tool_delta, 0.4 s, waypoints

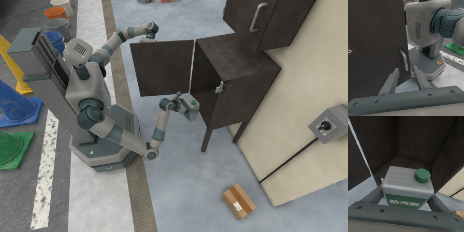R 136 987 820, 69 57 44, 54 0 -84, 110. L -226 848 1162, -26 57 -78, -95 -1 31, 50. Camera 1522, 0 80 60, 100 -1 0

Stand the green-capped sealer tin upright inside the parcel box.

R580499619500500500490 L500500500500500500500
